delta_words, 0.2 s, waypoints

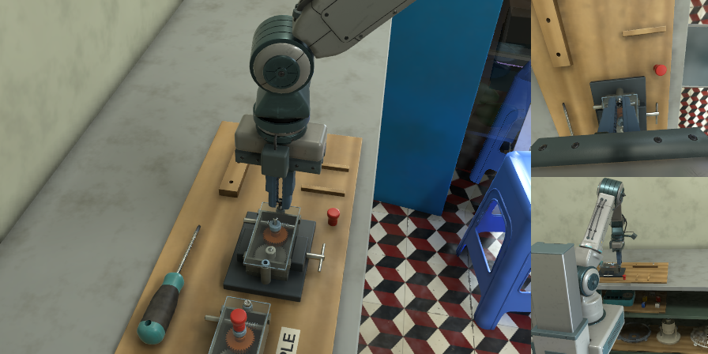R 15 539 557, 0 100 0, 97 0 -23, 8. Camera 1438, -1 67 74, 100 1 0

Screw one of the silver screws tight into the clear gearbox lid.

R down 6 close 8
